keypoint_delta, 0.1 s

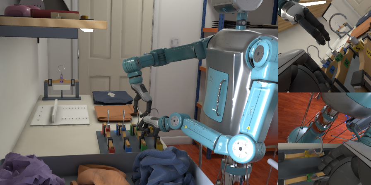R 16 383 1350, -25 95 17, 78 30 -54, 24, tips 15 27 124, 24 66 125, 6 67 125. L 37 463 1260, -39 86 33, 66 51 -55, 0, tips 21 -44 80, 17 -50 125, 6 -43 75. Base. Camera 548, 1 21 98, 100 -4 0

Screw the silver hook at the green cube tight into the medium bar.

R487500487545500541513502505t500500500i500500499m500500500 L498509500503501498503502498t501500501i500498500m500500500 B500500500
